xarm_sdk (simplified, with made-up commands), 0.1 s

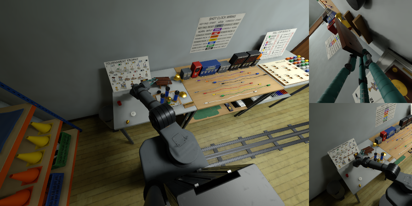R 786 -100 835, 52 -83 -21, -11 17 -98, 20. Base. Head -17 56. Camera 9 148 1613, 53 -16 -83, -29 -96 0
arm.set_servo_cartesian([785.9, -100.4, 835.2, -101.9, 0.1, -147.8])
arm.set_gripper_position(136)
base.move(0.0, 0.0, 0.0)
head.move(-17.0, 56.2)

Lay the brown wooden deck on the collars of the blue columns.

arm.set_servo_cartesian([783.8, -98.0, 868.4, -94.3, 0.4, -148.3])
arm.set_gripper_position(86)
